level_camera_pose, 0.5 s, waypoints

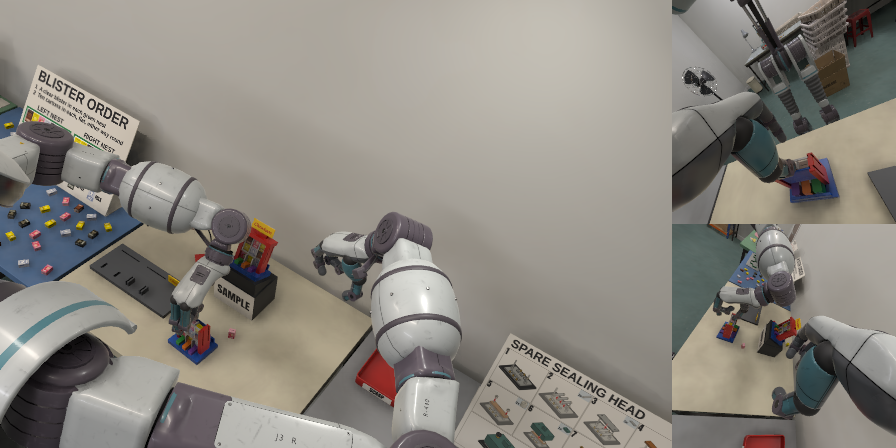R 159 953 893, 1 100 1, -65 0 76, 38, tips 22 18 143, 22 99 145, 9 54 92. L -155 1156 908, -6 99 -9, 39 11 91, 22, tips 21 -27 153, 23 -84 155, 9 -55 91. Base. Camera 1274, 11 66 75, 99 -17 0
R540738473501600501435500576038t500500500i500500500m500500500 L461789477494599491539511591022t500500500i500500500m500500500 B500500500

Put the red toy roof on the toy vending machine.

R512749489507600506445498584038t500499501 L458781482495599490530511595018t500496500m500500501
